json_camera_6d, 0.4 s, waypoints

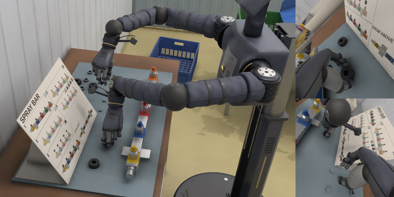R -179 -79 1691, -5 82 57, -38 51 -77, 25, tips 15 27 124, 23 67 126, 6 67 125, -10 40 66, -21 39 60. L -155 164 1565, -5 82 57, 13 -56 82, 35, tips 15 -21 124, 24 -71 126, 6 -71 125, -10 -40 63, -21 -39 57. Camera 1063, 5 -82 -57
{"right": {"position": [-0.179, -0.079, 1.691], "rotation": [0.921, 0.261, -0.288, -0.385, 0.510, -0.769], "gripper": 0.025, "thumb": [0.015, 0.027, 0.124], "index": [0.023, 0.067, 0.126], "middle": [0.006, 0.067, 0.125], "ring": [-0.010, 0.040, 0.066], "little": [-0.021, 0.039, 0.060]}, "left": {"position": [-0.155, 0.164, 1.565], "rotation": [-0.990, -0.117, 0.081, 0.133, -0.558, 0.819], "gripper": 0.035, "thumb": [0.015, -0.021, 0.124], "index": [0.024, -0.071, 0.126], "middle": [0.006, -0.071, 0.125], "ring": [-0.010, -0.040, 0.063], "little": [-0.021, -0.039, 0.057]}}

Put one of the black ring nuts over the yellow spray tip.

{"right": {"position": [-0.180, -0.079, 1.691], "rotation": [0.921, 0.261, -0.288, -0.385, 0.510, -0.769], "gripper": 0.025, "thumb": [0.015, 0.027, 0.124], "index": [0.023, 0.067, 0.126], "middle": [0.006, 0.067, 0.125], "ring": [-0.010, 0.040, 0.066], "little": [-0.021, 0.039, 0.059]}, "left": {"position": [-0.138, 0.148, 1.530], "rotation": [-0.998, -0.069, -0.003, 0.037, -0.571, 0.820], "gripper": 0.020, "thumb": [0.017, -0.042, 0.119], "index": [0.023, -0.059, 0.122], "middle": [0.006, -0.061, 0.122], "ring": [-0.010, -0.040, 0.059], "little": [-0.021, -0.039, 0.054]}}
